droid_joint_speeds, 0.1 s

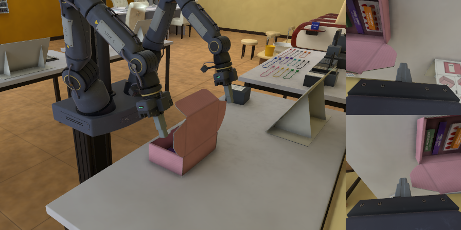R joints -14 21 -19 108 -19 33 10, 499 -249 977, 33 2 -94, 4 100 3, 0. L joints -36 34 -34 100 -1 33 5, 539 149 975, 34 -4 -94, 4 100 -3, 0. Torso joints 521. Base. Camera 969 -885 1409, -51 75 -42, 82 58 3

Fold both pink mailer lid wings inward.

[0.02, 0.08, 0.01, -0.10, 0.04, 0.02, -0.03, 1.00, -0.01, -0.01, 0.00, 0.01, 0.00, 0.00, 0.00, 1.00, 0.000, 0.000, 0.000, 0.00]
